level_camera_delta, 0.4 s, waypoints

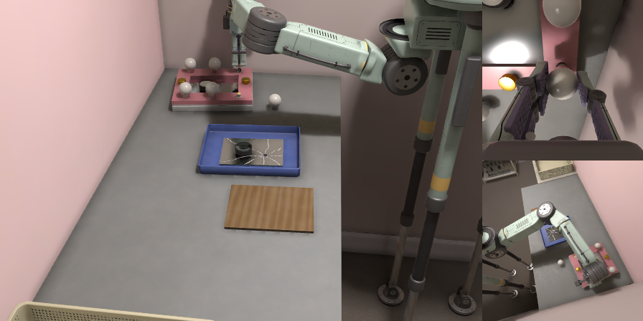R -19 771 1696, 0 100 0, 1 0 100, 35. Base. Camera 860, -1 57 82, 100 2 0

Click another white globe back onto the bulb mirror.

R501510499501500500491 B500500500
